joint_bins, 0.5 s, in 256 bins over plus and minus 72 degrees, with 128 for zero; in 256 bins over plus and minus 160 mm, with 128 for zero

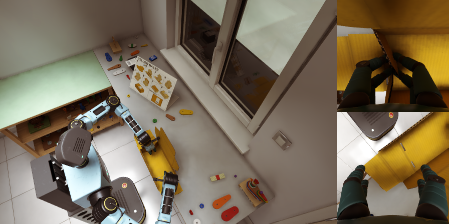R joints 49 59 -61 116 77 -81 -4, 409 -189 843, 0 22 -98, 58 80 18, 112, tips 19 -66 132, 19 66 131, -19 66 131, -19 -66 131. L joints 79 33 -108 105 -118 67 -12, 438 95 769, 18 -1 -98, -4 -100 0, 0, tips 20 6 130, 19 -8 128, -19 -8 128, -19 7 128. Torso joints 669. Base. Camera 240 -523 2197, 27 49 -83, 88 -48 0

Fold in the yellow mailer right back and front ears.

117 138 136 121 144 144 159 255 128 128 128 128 128 128 128 128 128 128 128 128 128 128 128 128 128 128 128 0 128 128 128 128 128 128 128 128 128 128 128 128 128 128 128 128
